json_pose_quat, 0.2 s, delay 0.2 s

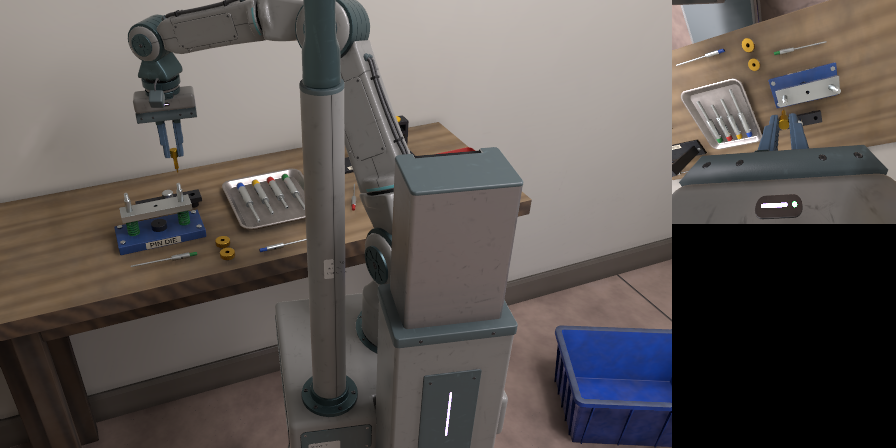R 409 388 189, 0 -1 -100, -6 100 -1, 14. Base. Camera -821 242 808, 82 -12 -56, -15 -99 -1
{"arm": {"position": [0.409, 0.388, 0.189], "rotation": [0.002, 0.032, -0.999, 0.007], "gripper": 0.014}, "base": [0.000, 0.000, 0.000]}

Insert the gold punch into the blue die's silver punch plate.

{"arm": {"position": [0.396, 0.440, 0.146], "rotation": [0.002, 0.106, -0.994, 0.003], "gripper": 0.000}}
